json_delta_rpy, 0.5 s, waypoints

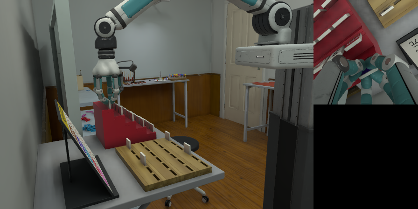R 724 113 161, 2 1 -100, 93 37 2, 11, tips 0 -11 145, 13 -6 145, 8 13 146, -7 12 147, -12 -6 146. Camera 596 968 324, -5 -98 -22, -100 6 -3

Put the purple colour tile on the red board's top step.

{"arm": {"position": {"x": -2.2, "y": -0.3, "z": -0.3}, "rotation": {"roll": 0.1, "pitch": 0.0, "yaw": 0.0}, "grip": 0.00, "thumb": {"thumb_x": 0.0, "thumb_y": -1.0, "thumb_z": 0.0}, "index": {"index_x": -2.6, "index_y": 2.3, "index_z": -0.9}, "middle": {"middle_x": -0.6, "middle_y": -3.8, "middle_z": -1.2}, "ring": {"ring_x": 1.7, "ring_y": -4.7, "ring_z": -2.3}, "little": {"little_x": 2.5, "little_y": 3.1, "little_z": -0.8}}}
